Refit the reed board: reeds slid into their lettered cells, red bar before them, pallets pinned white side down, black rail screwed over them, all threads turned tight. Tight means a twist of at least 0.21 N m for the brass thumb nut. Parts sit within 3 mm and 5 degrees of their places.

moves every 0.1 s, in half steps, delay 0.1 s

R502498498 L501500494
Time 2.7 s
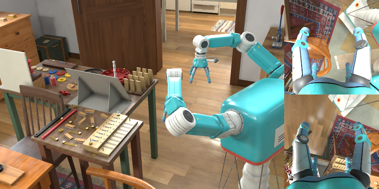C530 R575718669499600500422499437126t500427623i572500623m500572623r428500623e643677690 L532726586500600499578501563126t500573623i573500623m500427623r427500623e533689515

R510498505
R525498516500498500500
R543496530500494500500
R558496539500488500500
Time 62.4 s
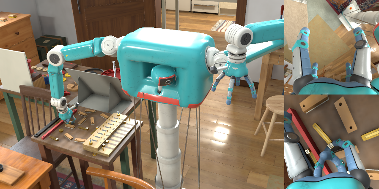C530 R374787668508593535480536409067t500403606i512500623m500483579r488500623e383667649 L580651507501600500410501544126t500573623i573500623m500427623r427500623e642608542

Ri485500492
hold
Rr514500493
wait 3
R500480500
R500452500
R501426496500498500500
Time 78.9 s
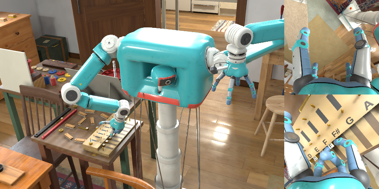C530 R447782625465592517583539460067t500403606i516500623m500483579r486500623e403700604 L580651507501600500410501544126t500573623i573500623m500427623r427500623e642608542

Rr499500500
hold
R500500500
R500480500
R497456501
R486444510
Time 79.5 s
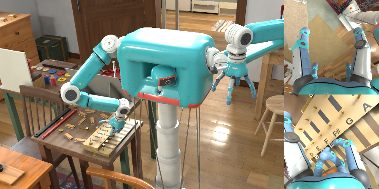C530 R446779625465592517583539460067t500403606i515500623m500483579r485500623e402700604 L580651507501600500410501544126t500573623i573500623m500427623r427500623e642608542

R465446521498500499500
R436468537496498494500e431434569
R412492551495496490500e418414617
R398500561495494485500e425390635
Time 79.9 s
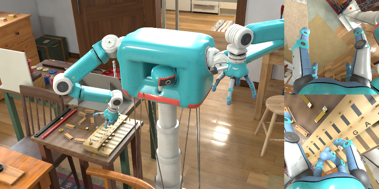C530 R436769631468594515584535460067t500403606i515500623m500483579r485500623e393690610 L580651506501600500410501544126t500573623i573500623m500427623r427500623e642608542

R398502561493494485500e447380644
R399502558493494485500e472376651
R401506556495494485500e495386640
R418526545495494490500e510438597
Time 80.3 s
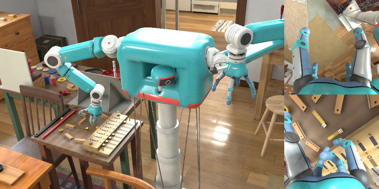C530 R414770644478597509590524462067t500403606i515500623m500483579r485500623e381666641 L580651507501600500410501544126t500573623i573500623m500427623r427500623e642608542

R444548533496496494500
R471554515
R490548503499500497500
R498530499
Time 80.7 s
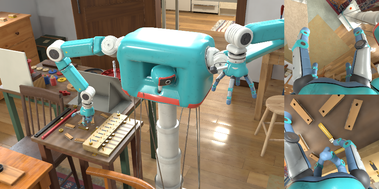C530 R404777650482598506591519464067t500403606i515500623m500483579r485500623e382662653 L580651507501600500410501544126t500573623i573500623m500427623r427500623e642608542

hold
hold
hold
hold
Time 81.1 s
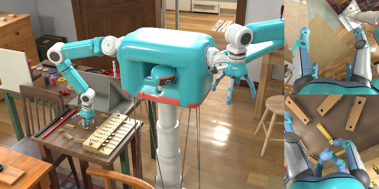C530 R404781650482598506592519464067t500403606i515500623m500483579r485500623e383665652 L580651507501600500410501544126t500573623i573500623m500427623r427500623e642608542

hold
R499516502502506501500
R499528502502512501500
R498530499500510500500
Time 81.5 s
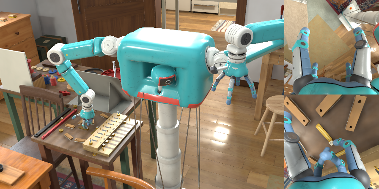C530 R404782650482598507591519463067t500403606i515500623m500483579r485500623e383666651 L580651507501600500410501544126t500573623i573500623m500427623r427500623e642608542

R498526499
R499516502500502500500
hold
hold
